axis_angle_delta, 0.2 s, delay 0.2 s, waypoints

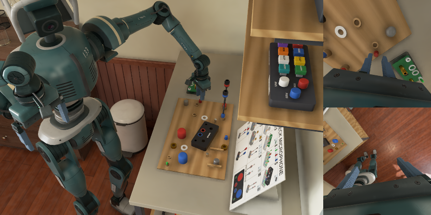R 321 -265 534, 0 0 -100, 0 -100 0, 110. L 317 538 51, -1 0 -100, -88 47 0, 28. Base. Camera 931 -518 1152, -46 55 -69, 80 59 -6

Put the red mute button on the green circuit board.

right position: 0.0 0.0 0.1
left position: 0.0 0.0 0.1; rotation: -0.11 -0.99 -0.08 0.1
base: 0.0 0.0 0.0
